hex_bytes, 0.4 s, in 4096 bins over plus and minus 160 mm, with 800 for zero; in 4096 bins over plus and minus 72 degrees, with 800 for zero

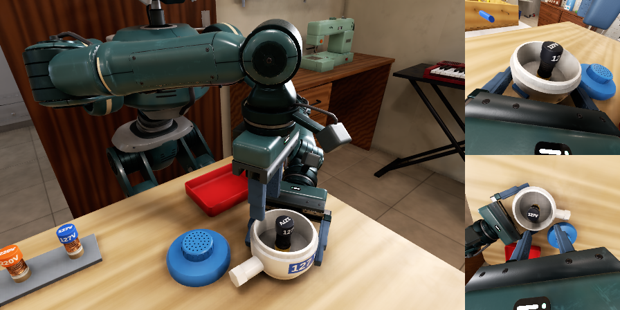R 42 268 321, 0 100 2, -50 1 -87, 46. L 75 376 325, -34 31 -89, -93 0 36, 106. Base. Camera 401, -1 51 86, 100 3 0

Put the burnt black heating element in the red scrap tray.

9297659CD80380383F95F800800800800800800215800800800
